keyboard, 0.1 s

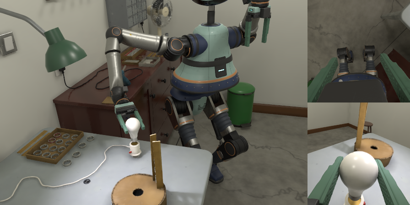R -109 575 930, 36 25 -90, -92 -3 -38, 58. L 397 309 1120, 0 100 0, -89 0 -45, 80. Camera 719, -3 45 89, 100 6 0

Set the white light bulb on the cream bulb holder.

R> f2 x5
